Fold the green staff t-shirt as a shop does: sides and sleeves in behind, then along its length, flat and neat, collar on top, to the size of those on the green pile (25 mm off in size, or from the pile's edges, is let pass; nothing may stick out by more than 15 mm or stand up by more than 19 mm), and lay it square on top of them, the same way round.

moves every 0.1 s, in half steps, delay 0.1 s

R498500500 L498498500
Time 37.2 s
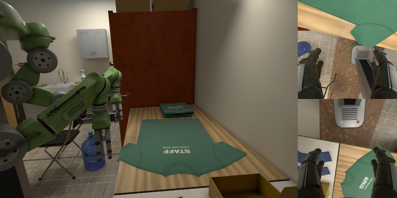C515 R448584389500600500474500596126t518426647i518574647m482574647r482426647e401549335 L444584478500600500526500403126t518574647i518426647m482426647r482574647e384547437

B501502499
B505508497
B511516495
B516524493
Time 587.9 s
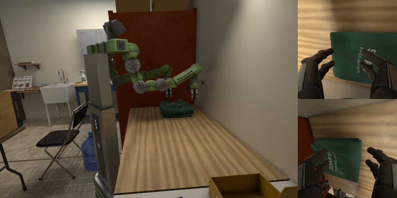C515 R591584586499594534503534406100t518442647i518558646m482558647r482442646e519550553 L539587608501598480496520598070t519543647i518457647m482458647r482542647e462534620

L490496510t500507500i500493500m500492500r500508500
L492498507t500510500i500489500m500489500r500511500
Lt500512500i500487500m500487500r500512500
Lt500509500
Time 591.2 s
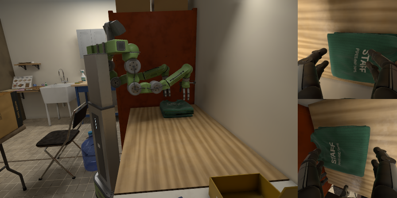C515 R576583595499595533503533406126t518426647i518574646m482574647r482426646e509554556 L536587611507598481497519598105t519561647i518440647m482440647r482560647e455539620

R519498527498500500500 L477504511505498485500
R520498529496500499500 L475506513506498483500t500504500i500496500m500496500r500504500
R520498531 L474508515506498483500t500502500i500498500m500498500
R520498533497502497500 L474510515506498483500t500504500i500495500m500495500r500505500
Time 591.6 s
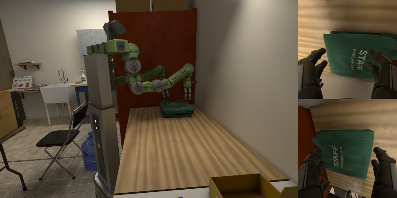C515 R581584600498595530503530405126t518426647i518574646m482574647r482426646e514552560 L532588613518597485497516599113t519565647i518436647m482436647r482564647e444546620

R517498534 L475510513506496483500t500501500i500498500m500498500r500502500
R516498532497500497500 L473510513506496483500t500505500i500494500m500495500r500505500
R514498532 L473510511506498481500t500502500i500498500m500498500r500502500
R513498534498500500500 L475512513506498481500t500506500i500494500m500494500r500506500
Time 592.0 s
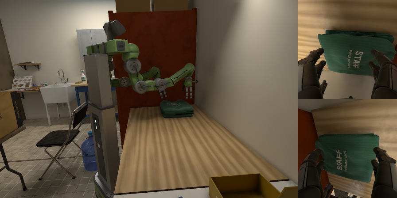C515 R585584607499596528503528404126t518426647i518574646m482574647r482426646e519550564 L528590616531594489497512599122t519569647i518431647m482431647r482569647e432554620

R509498535498500500500 L475514511506498483500t500502500i500499500m500498500r500501500
R508498537497500497500 L477514511506498483500t500504500i500496500m500496500r500504500
R509500535 L477514511506498483500
R507500536498500500500 L475516511506498483500
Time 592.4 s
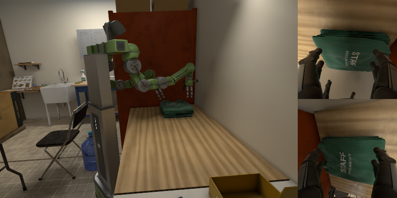C515 R588584615499597525504526403126t518426647i518574646m482574647r482426646e522547569 L523593620545589494497508600126t519574647i518426647m482426647r482574647e421560620

R507500536498500500500 L476518509506498483500
R507502536 L478520509506500483500
R507504536497500497500 L478520509504500482500
R506504538 L478522508504500482500
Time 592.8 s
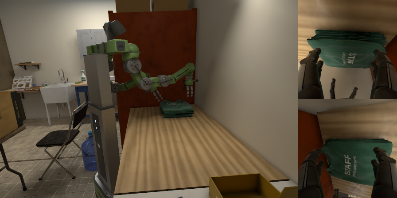C515 R590585622498597524504524403126t518426647i518574646m482574647r482426646e525545574 L520597621554584497497505600126t519574647i518426647m482426647r482574647e410565619

R504504540498500498500 L478524508505498485500
R502506537498502500500 L480524508505498485500
R501504533 L482522508503500484500
R500504531498500498500 L482520506503500486500
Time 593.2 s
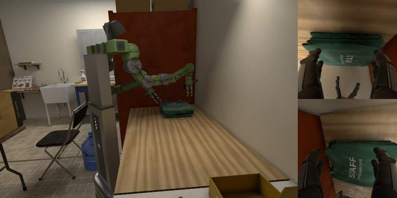C515 R592586630498598521503522402126t518426647i518574646m482574647r482426646e527541580 L516602623563577500497502600126t519574647i518426647m482426647r482574647e400569619

R498504526498500498500 L485518505504500489500
R498502520 L487514503504500491500
R499500514 L491510502502500492500
R498500510500500500500 L494508501501498494500
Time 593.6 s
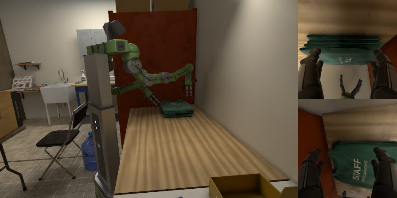C515 R592587635499598520503520402126t518426647i518574646m482574647r482426646e528540583 L514605625569572502497500600126t519574647i518426647m482426647r482574647e394571619

R499500506
L496500499500500498500
hold
L498500500
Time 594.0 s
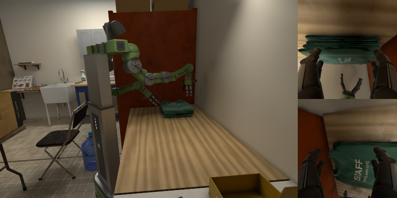C515 R592588636499598520503520402126t518426647i518574646m482574647r482426646e528539583 L513606625571571503497500600126t519574647i518426647m482426647r482574647e392572618

hold
R496498499
R494498501
R489498502
R481498504
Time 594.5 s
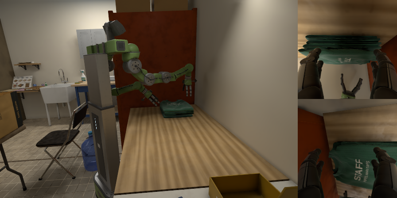C515 R591588637499598520503520402126t518426647i518574646m482574647r482426646e528540583 L513606625571571502497500600126t519574647i518426647m482426647r482574647e392572618

R472498506
R468498507
R467498509
R465498509
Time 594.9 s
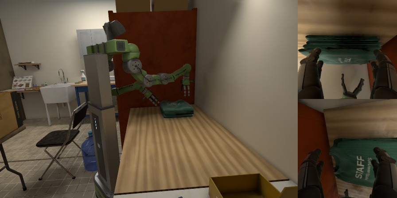C515 R585587639499598521503521402126t518426647i518574646m482574647r482426646e524543583 L513606625571571502497500600126t519574647i518426647m482426647r482574647e393572618

R465498509
R465500509
R465498509
R468498507
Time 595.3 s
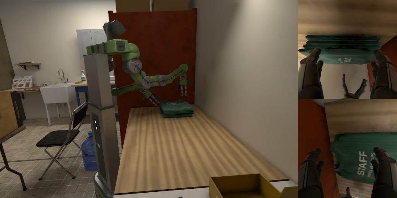C515 R579588641499598520503520402126t518426647i518574646m482574647r482426646e519546584 L513606625571571502497500600126t519574647i518426647m482426647r482574647e393572618

R472498508
R478500506
R485500503
R492498500
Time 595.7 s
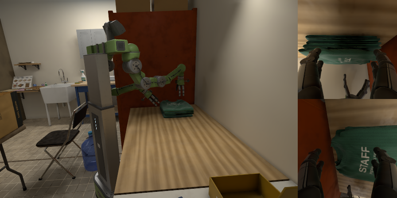C515 R575588642499598520503520402126t518426647i518574646m482574647r482426646e517548584 L513606625571571502497500600126t519574647i518426647m482426647r482574647e393572618

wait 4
R498498498
hold
R500500498
hold
R498498498
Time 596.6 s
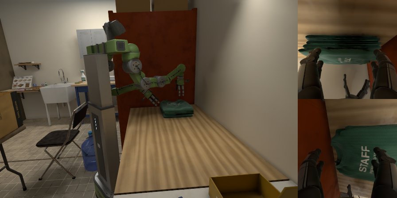C515 R575588642499598520503520402126t518426647i518574646m482574647r482426646e517548584 L513606625571571502497500600126t519574647i518426647m482426647r482574647e393572618

hold
Lt500499500i500501500m500501500r500499500
R498498500 L498498500
R498500502t500502501i500496502m500496502r500504502 L500496500500500502500t500498501i500504501m500504501r500496501
R499500504t500506502i500490503m500490503r500510503 L500494500t500494502i500509503m500509503r500491503
R499500504t500503500i500498500m500498500r500502500 L502490502501500504500t500498500i500502500m500502500r500498500
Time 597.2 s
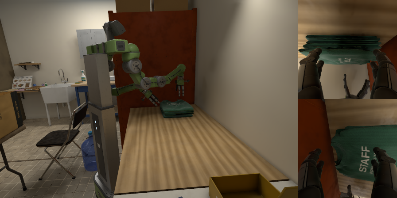C515 R575588642499598520503520402126t518428648i518571648m482571648r482429648e517548584 L514605625570571502497500600126t519572648i518429648m482429648r482571648e393572618

R499500504498500500500t500506501i500492502m500492502r500509502 L502488502501500504500t500494501i500508502m500508502r500492502
R499502506t500498498i500503498m500503498r500497498 L503486503499500506500t500502499i500497498m500497498r500503498
R500502508t500502499i500499499m500499499r500501499 L503486505498500508500t500498499i500501498m500501498r500500498
R500504508t500504501i500493501m500494501r500507501 L507482506500500508500t500498499r500501498
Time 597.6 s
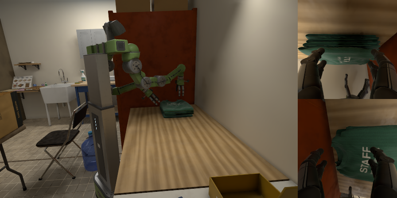C515 R575588644499598519503519402121t518431647i518568648m482568648r482433648e517547585 L514603626567574502497500600121t519569648i518432648m482432648r482568648e397570619

R500504510t500501500i500501499m500501499r500499499 L509482506500500508500t500496499i500502499m500502499r500498499
R500504510t500504500i500497499m500497499r500502499 L509482506500500510500t500494500i500504500m500504500r500493500
R501506513m500495498r500500498 L509480506499500512500t500496500i500505500m500505500r500496500
R501506513498500500500t500509499i500493499m500491499r500508499 L510478508499500512500t500492500i500510500m500510500r500492500
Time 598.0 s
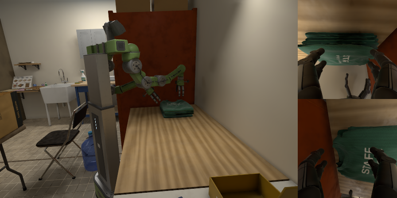C515 R576590646499598519503519402112t518435647i518564647m482563647r482436647e518547587 L516600627561579502497500600111t519563647i518436647m482436647r482563647e403568619

R501508513t500510499i500490499m500491499r500510499 L510480510499500514500t500491500i500510500m500510500r500491500
R501508513t500510500i500489500m500489500r500512500 L512482511499500514500i500511500m500512500r500489500e546490506
R499510512t500507500i500490500m500495500r500505500e503498507 L512484509499500514500t500494500i500505500m500505500r500490500e550494507
R501508513500500498500t500505500i500488500m500492500r500508500 L512488509499500514500t500495500i500507500m500507500r500489500e546494506
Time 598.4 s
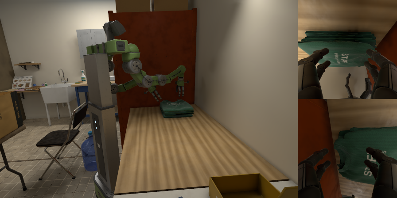C515 R576592649499598518503518402090t518447647i518553647m482552647r482447646e519546589 L519596630553585502497500600090t519554647i518448647m482448647r482552647e412566620

R502508511498500498500t500505500i500495500m500495500 L512490511501500515500t500494500m500505500r500491500
R502508511t500506500i500493500m500490500r500511500 L512494513501500515500t500493500i500510500m500510500r500496500
R502510511t500508500i500495500m500495500r500506500 L514496513499500514500t500492500i500505500m500505500r500496500
R502510509500500500500t500508500i500489500m500491500r500509500 L515498514499500514500t500492500i500508500m500505500r500495500
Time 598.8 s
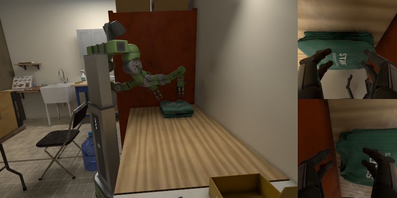C515 R577594652499598517503517402074t518454647i518544647m482544647r482456646e520544591 L522595632544590502497500600075t519546647i518455647m482456647r482545647e421563621

R500510508498500500500t500508500i500489500m500490500r500510500 L517500516499500514500t500493500m500505500
R500510508t500507500i500488500m500488500r500512500 L517502516499500512500t500493500i500505500r500495500
R502510509t500510500i500495500m500495500r500505500 L517502518499500512500i500505500m500505500r500495500
R503512507500500500500t500512500i500495500m500495500r500505500 L519502518501500515500t500495500i500505500m500505500r500495500
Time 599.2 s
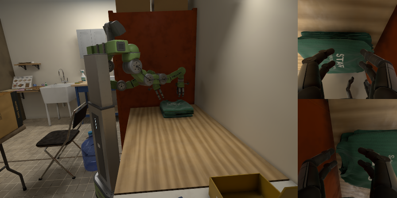C515 R578597654499599516503516401053t518463647i518532647m482534647r482466646e521543593 L526596636535594501497500600061t519537647i518461647m482460647r482539647e430559623

R503512507t500505500i500495500m500495500r500505500 L521502519501500515500t500495500i500505500m500505500r500495500
R502512509t500505500 L521504519499500514500t500495500i500505500m500505500r500495500
R502512509t500506500i500495500m500495500r500505500 L518504520499500514500t500495500i500505500m500505500r500495500
R501514506498500500500t500506500i500495500m500495500r500505500 L519504518499500512500t500494500i500505500m500505500r500495500
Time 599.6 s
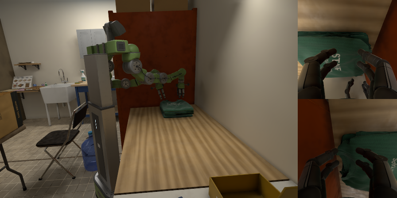C515 R580600656499599516503516401040t518472647i518528647m482529647r482471646e522542594 L530597640524597501497500600050t519532647i518466647m482466647r482533647e441554626

R501514504t500506500i500495500m500495500r500505500 L517506518499500512500i500505500m500505500r500494500
R501512504t500506500i500495500m500495500r500509500 L515506516501500513500t500494500i500505500m500505500r500494500
R501514504t500506500i500495500m500495500r500505500 L515506516501500515500i500505500m500505500r500494500
R500516502t500506500i500495500m500495500r500505500 L514508513499500514500t500495500i500505500m500505500r500494500
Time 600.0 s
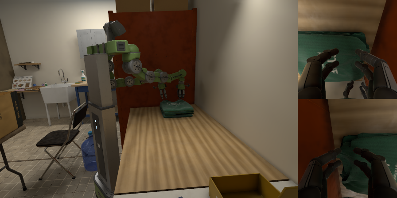C515 R580604657499599515503515401026t518480647i518522647m482523647r482478646e523540596 L534599643514599501497500600037t519525647i518472647m482471647r482527647e450550628

R498516502t500505500i500495500m500495500r500505500 L512508513499498514500i500506500m500505500r500495500
R498514500i500495500m500495500 L508510510499498512500t500495500i500505500m500505500r500494500
R496514499i500496500m500495500r500505500 L507510508499500512500i500505500m500505500
R497514497t500506498i500492498m500492498r500507498 L501512504500500510500t500496500i500506500m500505500r500496500
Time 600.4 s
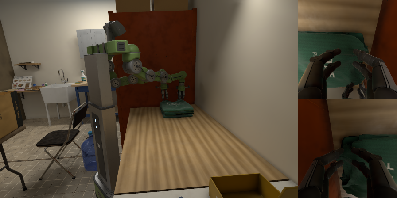C515 R581608658499599515503515401015t518485647i518516647m482517647r482484646e524539596 L536602646503600500496500600025t519520647i518478647m482478647r482520647e458545630

R497514497t500509497i500489496m500489496r500511496 L500512502500500508500t500498499i500502499r500498499
R497512497t500499500i500499500m500499500r500501500 L498518500t500494498i500507498m500507498r500492497
R495512497i500503501 L498522500t500499500i500501500m500503500r500499500
R495512497 L496526499t500501500
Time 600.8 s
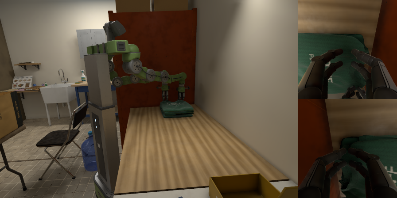C515 R581611658499599515503515401008t518487646i518512645m482513646r482488645e524540596 L536605646500600500496500600016t519515646i518483646m482483646r482515645e460545631

R495510497i500503501r500497501 L496528499500500500500t500503501i500499501m500499501
R495508497 L496526499
R495506497 L498522500
R495506497 L498518500
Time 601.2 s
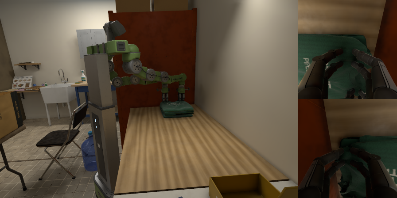C515 R581613658499599515503515401013t518485647i518514646m482514646r482485646e524540597 L536611646500600500496500600020t519518647i518482647m482482647r482518647e460548631

R495504497 L498514500
R495502497 L498510500
R495502497i500501500 L496506499
L496504499
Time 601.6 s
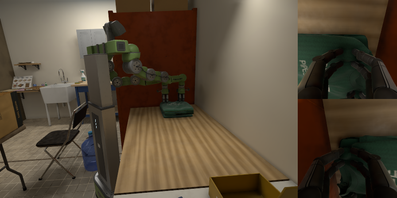C515 R581614657499599515503515401013t518485647i518514646m482514646r482485646e524540597 L537613646500600500496500600020t519518646i518482646m482482647r482518647e460549631

Ri500502501
Rm500502501 Li500499500
R496500499e505480505
R498500498e505474507
Re505480505
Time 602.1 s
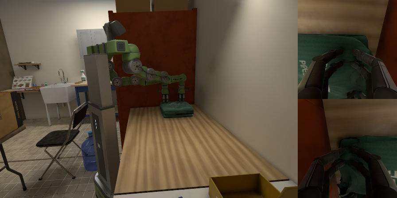C515 R581614658499599515503515401014t518485647i518515647m482514646r482485646e525537597 L537613646500600500496500600020t519518646i518482646m482482647r482518647e460548631

R500500498m500502501 Li500499501
R500500498 Lm500499500
R501498496
hold
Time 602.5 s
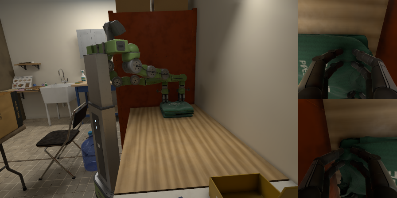C515 R582614658499599515503515401014t518485647i518515647m482514646r482485646e526533598 L536613646500600500496500600020t519518646i518482647m482482646r482518647e460548631

R499498496m500503501
R499498496e502490500
Re502488500
R497498495
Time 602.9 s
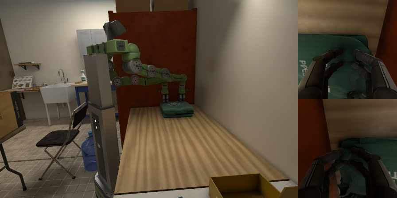C515 R582614657499599515503515401014t518485647i518515647m482514646r482485646e527532598 L537613646500600500496500600020t519518646i518482647m482482646r482518647e460548631

Rm500503501
hold
hold
Rm500504501
Lm500499501
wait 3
Ri500501500 Li500498500
Ri500500499m500503502 Lt499501501
hold
R495498497 L496502499m500499500
R495496497e497518497 L496498499
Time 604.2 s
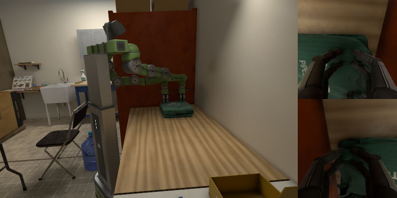C515 R582614657499599515503515401014t518485647i518515646m482515647r482485646e527531598 L536613646500600500496500600020t518518647i518482646m482482647r482518647e460548631

R495492497i500501501m500504501e495528497 L496494499t500502500i500498501m500498500r500501500
R494488499r500499500e493524496 L498488500t501502500
R494480499t500499500m500504500r500498500e496516499 L498484500t501503500i500497501m500498500r500502500
R494474499e494510499 L496482499i500498500
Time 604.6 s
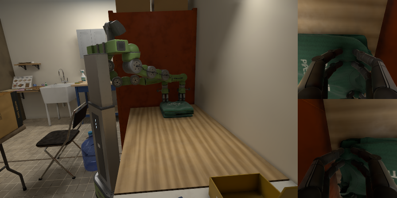C515 R582612658499599515503515401015t518485647i518516647m482518648r482485646e525537597 L537611646500600500496500600024t518520647i518480647m482480647r482518647e460547630

R494470499t500498500i500501500m500501499r500498500e496504499 L496482499t500501500i500499500
R492468498m500499499e500500502 L496486499i500501500
R495466497t500497500i500503500m500500499r500497500e498500500 L498490500t500499500
R495470495500502500500e497506497 L498494502
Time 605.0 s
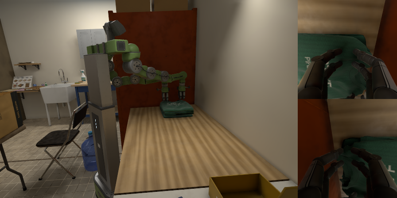C515 R582606658499599516503516401018t518483647i518517647m482518647r482483646e525539597 L536608646500600500496500600025t518521647i518480647m482480647r482520647e460546630

R494472489502504500500t500497500i500504500m500502500r500497500 L500492502m500501500
R494472480504504501500m500502500 L499490504
R494472472504504501500t500496500i500504500m500504500r500497500 L499488504502500500500t500499500
R493472466504504499500t500497500m500503500r500497500 L501486506
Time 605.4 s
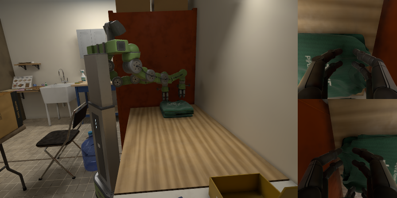C515 R582600655500598518500518402025t518479647i518521647m482520647r482480646e523546593 L537607647500600500496500600024t518520647i518480647m482480647r482520647e461545631

R494474460504504499500t500496500i500504500m500504500r500496500 L503484507t500499500i500501500m500501500r500499500
R494478454504504501500 L502484511
R494482454502504502500t500497500i500504500m500504500r500496500 L504488511502500498500t500499500i500502500m500502500r500498500
R494484454502504500500 L505492513
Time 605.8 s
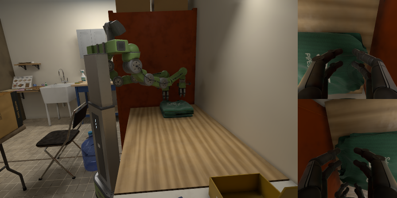C515 R581596646501598521497521402033t518475647i518525647m482524647r482476646e521554587 L538604649500600501496499600022t518519647i518481647m482481647r482519647e462543632

R495486456504504501500t500497500i500503500m500504500r500496500 L507496516502500500500t500499500
R495490456504504501500 L506498520504500501500t500499500
R494494460502506500500t500497500i500502500 L508500520t500499500i500501500m500501500r500499500e516502510
R494496462500508500500e498510489 L508502520502500498500e514508509
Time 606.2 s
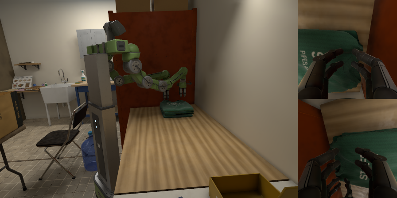C515 R580594637502597524494524403039t518472647i518528647m482528647r482472646e519559581 L540604652499600503496497600019t518518647i518482647m482483647r482518647e465542633

R493496464500508502500t500498500i500502500m500502500r500498500e494510482 L508502518502500498500t500499500i500502500m500501500r500499500e514504509
R493494464500508502500m500501500e494510482 L507500516504500499500m500501500r500499500e513498507
R492498463498508500500t500499500i500502500m500502500r500498500e494514482 L504502511e509498506
R492496463498508500500e491512484 L499504506e507500504
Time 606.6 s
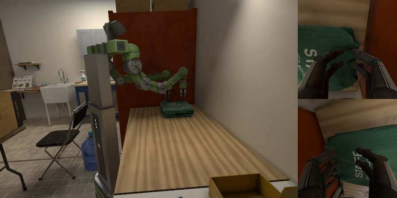C515 R579593630503597524488524404043t518470647i518529647m482529647r482470646e517562577 L542605656500600505496495600017t518517647i518484647m482484647r482517647e467543634

R489496465500508500500t500499500i500502500r500499500e493512484 L497508503e505504503
R490496463500508502500t500499500m500501500r500499500e494512482 L497514503
R492496463498508502500t500498500m500502500r500498500 L499518504
R492496463498508500500 L498522502
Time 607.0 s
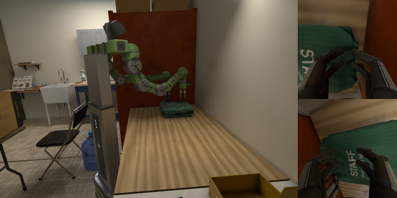C515 R578593622504597523482524405045t518469647i518531647m482531647r482469646e515565572 L543608657500600505496495600016t518517647i518484647m482484647r482516647e467544635

R490498463500508500500i500501500 L498522502
R490498463500508500500t500499500 L496522499
R489498465500508500500t500499500i500502500m500501500r500499500 L498518500
R489496467498508500500 L496516499
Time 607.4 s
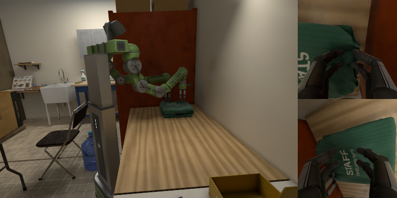C515 R576592614506597523476524406048t518468647i518532647m482532647r482468646e512568568 L543613657500600505496495600016t518517647i518484647m482484647r482516647e468546635

R490496469498508502500t500499500m500502500r500498500e489496485 L496510501e502504502
R491498474500506502500m500501500r500499500 L496506501e502504502
R491498478500504500500t500499500i500501500m500501500r500499500 L498504500
R492500480500504500500
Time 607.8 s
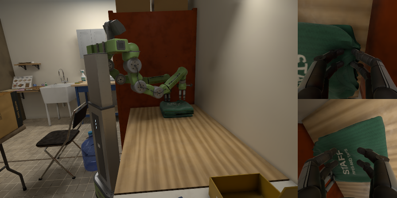C515 R575592609507597523472524407050t518467647i518533647m482533647r482467646e509568565 L543614657500600505496495600016t518517647i518484647m482484647r482516647e468547635

R494498482500504500500
R495500487 L496500501i500499500
R496498491498502500500 Li500499499
R497498495
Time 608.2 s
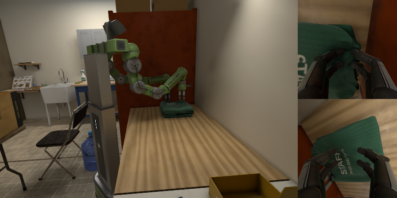C515 R574592606507597523470524408050t518467647i518533647m482533647r482467646e508569563 L543614657500600505496495600016t518517647i518484647m482484647r482516647e468547635

R497498497
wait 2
Li500499501
hold
Lm500499500
hold
R496496501
hold
R496498501
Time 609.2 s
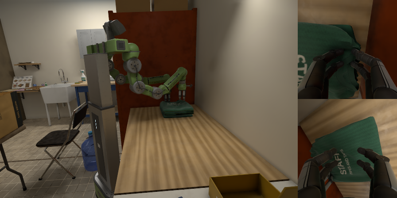C515 R574592605508597522470523408050t518467647i518533647m482533647r482467646e508569563 L543614657500600505496495600017t518516647i518484646m482484646r482516647e468547635

Li500500501
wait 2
L496498499m500500501
L496494499t500501500i500498501m500498501r500501500
L498490500i500497500
